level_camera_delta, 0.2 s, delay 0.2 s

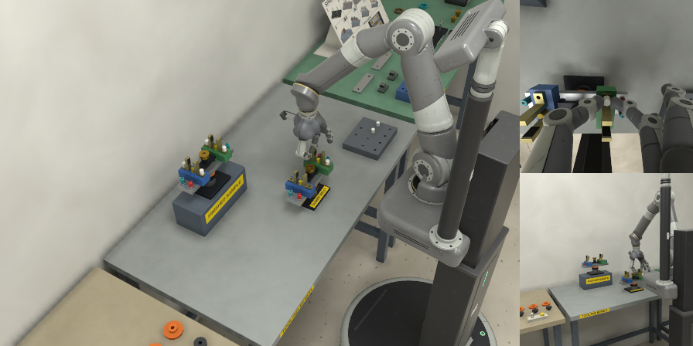R 86 1355 1502, 3 100 4, 54 -5 84, 9, tips 0 -16 175, 30 100 174, 0 16 177, -30 94 176. Base. Camera 1494, -4 69 72, 100 6 0

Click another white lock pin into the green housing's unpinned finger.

R501502500500500500508t500496500i500502499m500503500r500502499 B500500500
